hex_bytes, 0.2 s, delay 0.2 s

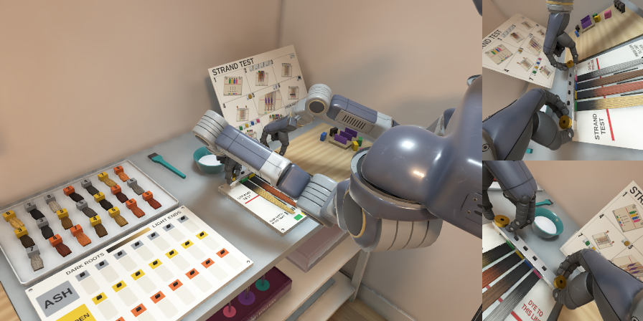R 123 635 992, 1 100 0, -84 1 54, 26, tips 14 26 125, 24 67 126, 5 65 125, -10 42 56, -22 42 51. L -5 635 869, 1 100 0, -31 1 -95, 27, tips 16 -24 124, 24 -65 125, 7 -67 125, -10 -42 56, -22 -42 51. Base. Camera 692, 2 56 83, 100 -3 0

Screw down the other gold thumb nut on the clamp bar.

8008008007EA7F3341B6E80080080080080080080780C8008027F68378037EC8237FC7FD7FB8137F1347B567F67F48007FA7EF8008007F280180281283F7FD802826800800800
